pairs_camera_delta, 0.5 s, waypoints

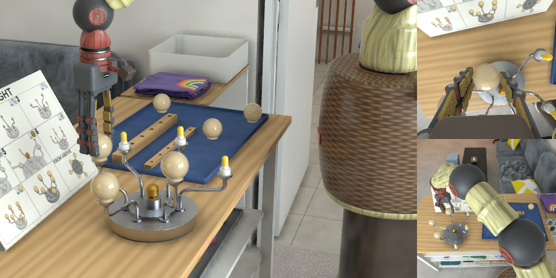R -237 4 1499, -2 93 36, 46 -31 83, 54. Base. Camera 1602, 0 -93 -36

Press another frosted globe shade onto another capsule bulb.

position x=+0 y=-9 z=-3 rotation rx=+0.8 ry=+0.3 rz=-0.8 grip=+19 | base forward=+0 left=+0 turn_left=+0.0
